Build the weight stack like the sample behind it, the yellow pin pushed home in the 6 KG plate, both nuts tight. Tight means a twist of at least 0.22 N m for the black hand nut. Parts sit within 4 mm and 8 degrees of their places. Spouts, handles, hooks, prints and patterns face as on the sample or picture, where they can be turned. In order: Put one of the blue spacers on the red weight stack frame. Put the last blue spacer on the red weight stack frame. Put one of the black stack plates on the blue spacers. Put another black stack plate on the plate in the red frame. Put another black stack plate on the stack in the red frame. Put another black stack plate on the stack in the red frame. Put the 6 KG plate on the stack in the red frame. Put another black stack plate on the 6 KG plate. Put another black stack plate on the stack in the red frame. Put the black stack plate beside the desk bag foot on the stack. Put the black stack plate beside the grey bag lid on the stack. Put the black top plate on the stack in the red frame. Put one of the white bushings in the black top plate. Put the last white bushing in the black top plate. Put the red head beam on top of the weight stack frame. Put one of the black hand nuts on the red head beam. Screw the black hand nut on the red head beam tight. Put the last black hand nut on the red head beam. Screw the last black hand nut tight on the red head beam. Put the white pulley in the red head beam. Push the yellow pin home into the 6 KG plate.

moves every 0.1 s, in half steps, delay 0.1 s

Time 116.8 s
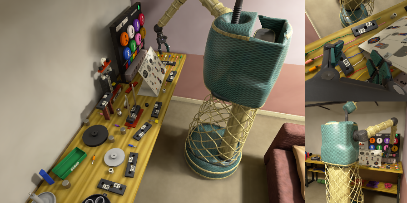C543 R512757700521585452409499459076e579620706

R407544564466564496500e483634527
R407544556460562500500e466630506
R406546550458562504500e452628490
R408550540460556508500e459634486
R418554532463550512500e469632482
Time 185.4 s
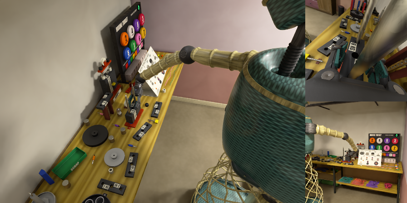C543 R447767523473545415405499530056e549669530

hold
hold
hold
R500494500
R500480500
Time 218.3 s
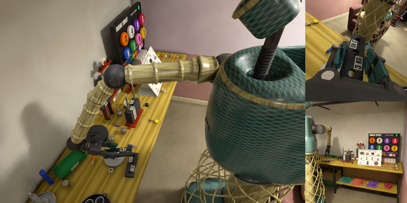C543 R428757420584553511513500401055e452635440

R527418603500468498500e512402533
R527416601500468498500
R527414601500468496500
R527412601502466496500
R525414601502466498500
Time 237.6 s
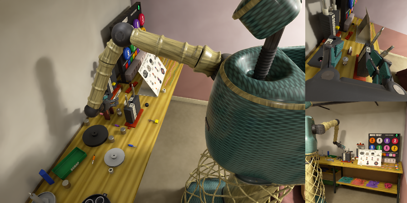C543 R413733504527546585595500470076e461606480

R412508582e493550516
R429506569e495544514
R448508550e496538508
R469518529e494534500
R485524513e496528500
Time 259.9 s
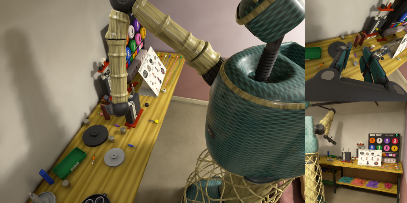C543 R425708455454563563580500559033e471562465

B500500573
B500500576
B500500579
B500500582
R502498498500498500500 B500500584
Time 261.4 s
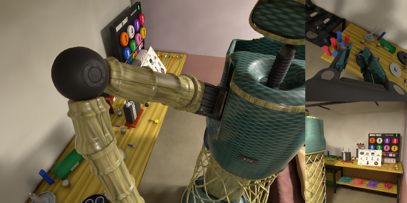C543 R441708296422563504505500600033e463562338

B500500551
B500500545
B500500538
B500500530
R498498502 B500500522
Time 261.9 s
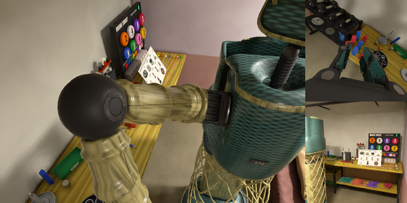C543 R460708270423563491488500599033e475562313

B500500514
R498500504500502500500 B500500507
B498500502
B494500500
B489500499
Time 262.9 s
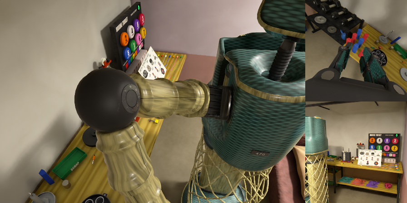C543 R466709277423563489485500599033e481562317

B458500499
B454500499
B450500500
B446500500
B442500500
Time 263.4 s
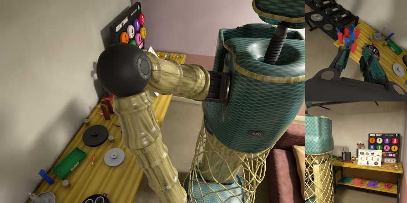C543 R471709301423563489485500599033e485562340

B438500500
B436500500
B434500499
B431500500
B429500500
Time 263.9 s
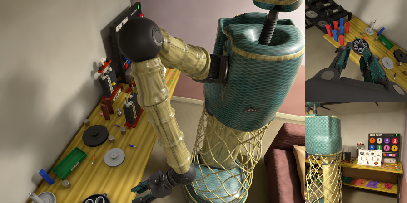C543 R478709334423563489486500599033e492562373

B427500500
B425500500
B426500500
B425500499
B424500500
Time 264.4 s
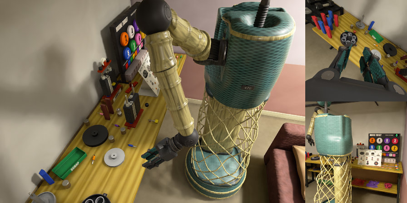C543 R486708373423563489485500599033e501562411

B424500500
B426500500
B427500499
B428500500
B430500500
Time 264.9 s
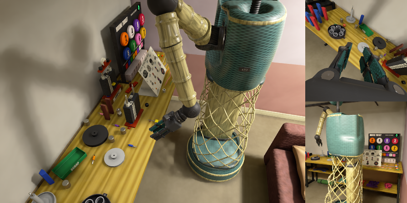C543 R495708413423563489486500599033e509562451

B431500500
B435500500
B438500500
B441500500
R500500498 B444500500
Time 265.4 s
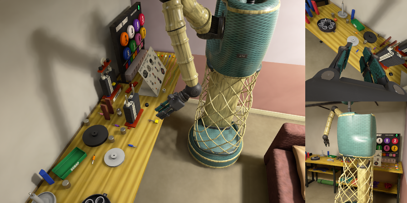C543 R502708448423563489486500599033e516562486

B448500499
B452500499
B457500500
B461500500
B465500500
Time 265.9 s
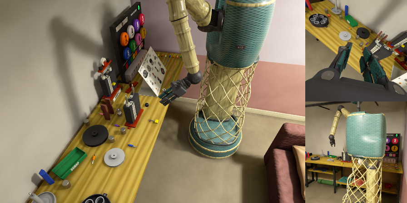C543 R507708474423563489486500599033e522562513

B470500500
B476500500
B481500500
B486500500
B491500500
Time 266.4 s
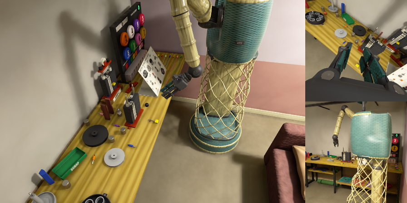C543 R510708487423563489486500599033e525562528

hold
B499500494
B500500484
B501500473
R498498506 B501500461
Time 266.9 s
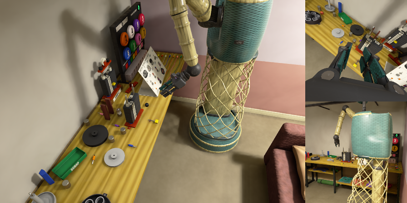C543 R507708493422563492489500599033e524562533

B500500451
B500500442
R500500502 B500500435
B500500429
B500500424
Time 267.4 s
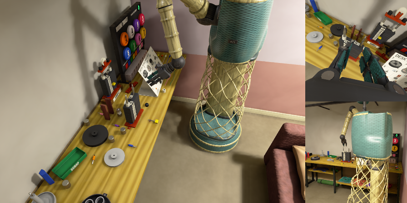C543 R484708525422563508510500600033e511562558

R500498502 B500500421
B500500420
B500500423
B500500426
B500500429
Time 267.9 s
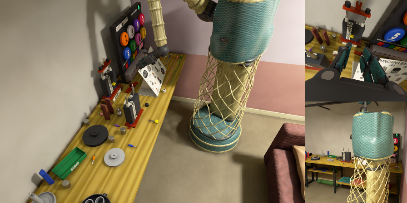C543 R465708577428563530538500593033e500562601

B500500435
B500500444
B500500452
R502500496 B500500462
R502500494 B500500474
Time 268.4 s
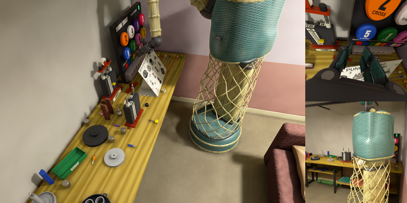C543 R462708617436563544557500582033e501562635

B500500486
R500498494500500500500
hold
hold
hold
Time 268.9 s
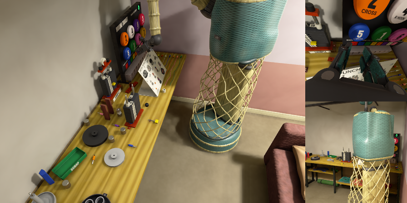C543 R462708623438563546560500580033e502562642

hold
R512504495496508496505
R529510487492516492500
R549520478487530485500
R569530471479544479500e481522527
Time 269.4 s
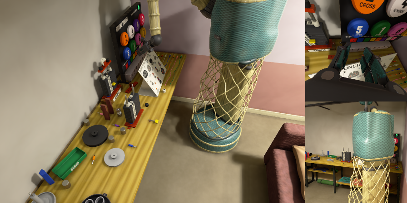C543 R466710621444567549566500575038e502562643

R582544466471554477500e470536543
R586556464467556476500e464548546
R582570460465558480500e458560544
R580584456463558484500e454572540
R572596455463554488500e454582534
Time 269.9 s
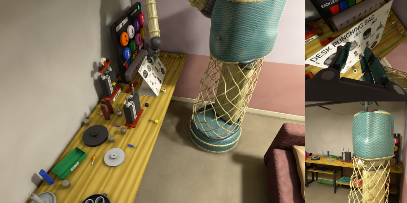C543 R487724611483588544594501534038e494572651

R564604459464552492500e455588528
R556610463464550496500e459590516
R550616464464548498500e461594510
R544618464468544500500e462600506
R540616466470542505500e464610508
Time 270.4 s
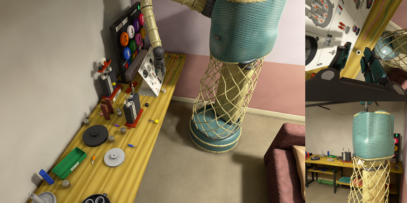C543 R502753600502598518599501488038e483595655

R533612474474536505500e467612514
R527602479480528505500e473610519
R515576487486516505500
R508548494492508504500
R504522498
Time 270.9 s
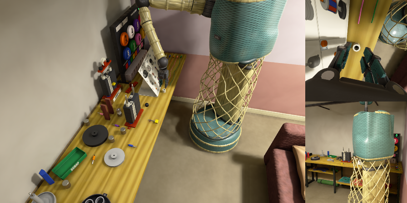C543 R508779594500600500593500463038e476623656

hold
hold
hold
hold
hold
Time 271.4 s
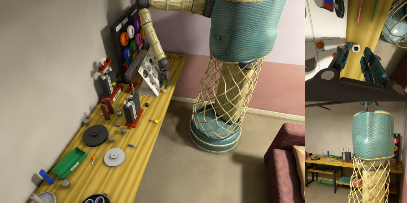C543 R509780594500600499593500463038e475626657

R502500502
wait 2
R500498500
hold
R500502500
R502518500
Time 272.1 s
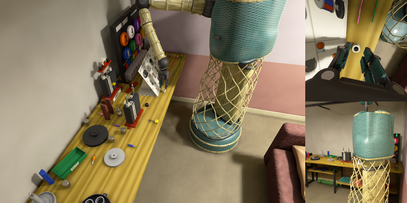C543 R509780595500600499593500463038e475626657

R502534500
R500538500
R500534498
R502530498
R502524500
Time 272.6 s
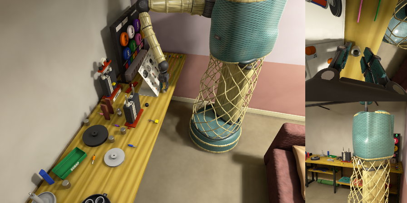C543 R509788595500600500593500463038e475632655

R502514500
R500504500
hold
R500498500500500500462
hold
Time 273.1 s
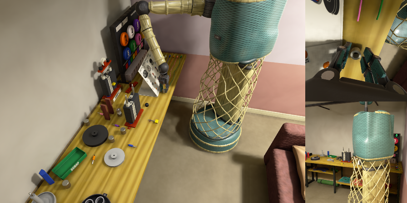C543 R509791595500600499593500463038e474635654

R500500500
hold
hold
hold
R502484498500502500500
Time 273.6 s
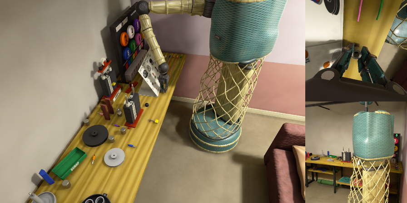C543 R509791595500600499593500463022e474635654

R500462494500506500500
R499432478500518500500
R496408460500534500500e507446516
R489398439500552500500
R479400427500566498500
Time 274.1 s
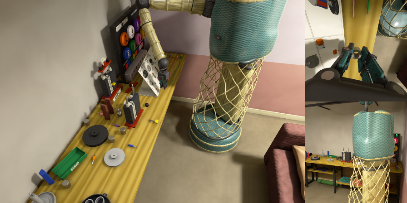C543 R508775589499600499584500446022e475626657

R464406422500572498500
R452412422500572500500e506462498
R437418425500570500500e506468496
R423420432500568500500e508466492
R415422436500564500500e508466492
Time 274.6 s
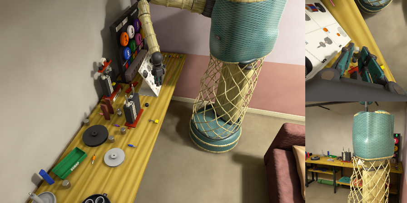C543 R495751569500600499533499406022e477614657

R411420438500562500500e506474494
R413422440500560500500e507474486
R415420440500558502500e507472476
R419416436500558502500e510468468
R423416434500558502500e510468462
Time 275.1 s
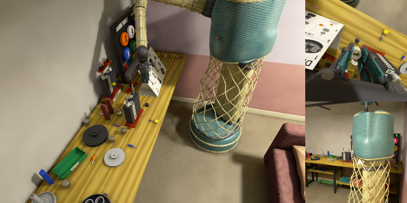C543 R472729553500600499477500403022e479606654

R427418432500558502500e510472456
R431424435500556502500e510476450
R443446441500548500500e508486450
R456472454500538500500e506496456
R473500471500524502500e502506468
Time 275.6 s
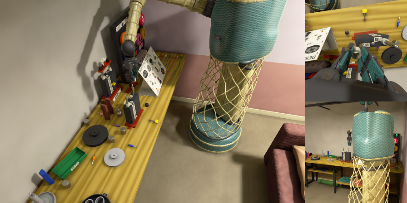C543 R454711536501600500433500426022e482600642

R489516487500512502500
R496516498
R500506500
hold
hold
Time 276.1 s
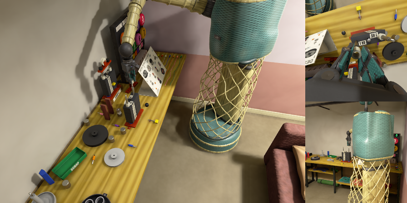C543 R451713534500600500427499432022e481602637

R502510500498500500500
R502522500
R500532500
R500536498
R502540498e494524492
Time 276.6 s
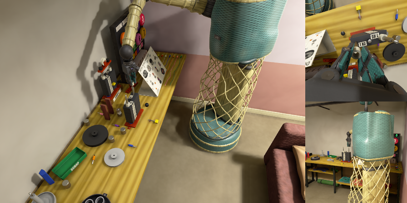C543 R451718533500600499427499432022e481603636

R502542498e494524494
R502552500e492532490
R500562500
R500570500
R502564500e493540484
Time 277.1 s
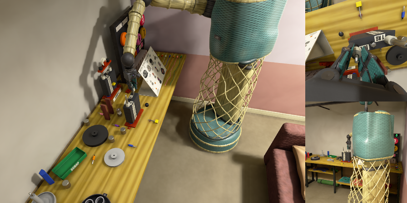C543 R451732533500600499427499432022e479611633

R502548500e494532490
R500528500
R500510500
R502502500
hold
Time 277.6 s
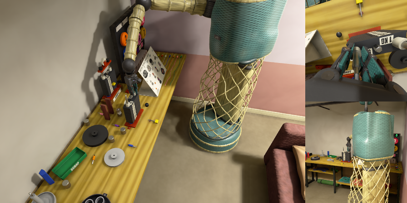C543 R451741533500600499427499432022e478617630

hold
R500500500500500500529
hold
hold
hold
